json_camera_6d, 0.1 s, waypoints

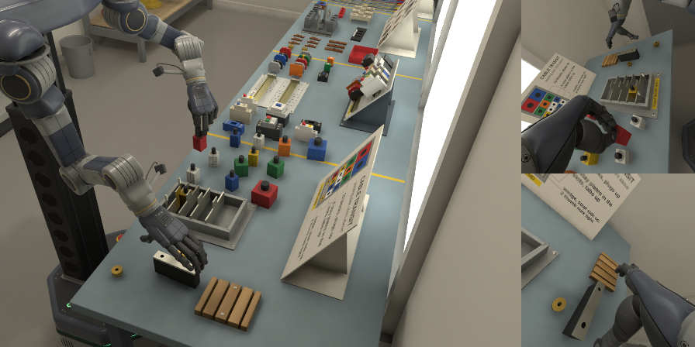R -210 195 1108, -9 82 57, 91 30 -29, 96, tips 15 -36 106, 21 130 107, 4 130 108, -12 131 105, -31 124 85. L -186 -131 1398, -5 77 64, -42 -60 69, 6, tips 15 -36 124, 24 -56 126, 7 -57 125, -10 -41 57, -21 -40 52. Base. Camera 960, 5 -77 -63
{"right": {"position": [-0.210, 0.195, 1.108], "rotation": [0.406, -0.492, 0.770, 0.910, 0.298, -0.289], "gripper": 0.096, "thumb": [0.015, -0.036, 0.106], "index": [0.021, 0.130, 0.107], "middle": [0.004, 0.130, 0.108], "ring": [-0.012, 0.131, 0.105], "little": [-0.031, 0.124, 0.085]}, "left": {"position": [-0.186, -0.131, 1.398], "rotation": [-0.908, 0.233, -0.348, -0.416, -0.597, 0.686], "gripper": 0.006, "thumb": [0.015, -0.036, 0.124], "index": [0.024, -0.056, 0.126], "middle": [0.007, -0.057, 0.125], "ring": [-0.010, -0.041, 0.057], "little": [-0.021, -0.040, 0.052]}, "base": [0.000, 0.000, 0.000]}

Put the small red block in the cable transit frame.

{"right": {"position": [-0.210, 0.195, 1.109], "rotation": [0.400, -0.494, 0.772, 0.913, 0.288, -0.289], "gripper": 0.096, "thumb": [0.015, -0.036, 0.107], "index": [0.021, 0.129, 0.107], "middle": [0.004, 0.130, 0.108], "ring": [-0.012, 0.131, 0.105], "little": [-0.031, 0.124, 0.084]}, "left": {"position": [-0.195, -0.082, 1.338], "rotation": [-0.829, 0.327, -0.454, -0.557, -0.547, 0.625], "gripper": 0.000, "thumb": [0.016, -0.046, 0.121], "index": [0.023, -0.050, 0.124], "middle": [0.006, -0.053, 0.123], "ring": [-0.010, -0.043, 0.056], "little": [-0.021, -0.040, 0.052]}, "base": [0.001, 0.000, 0.000]}
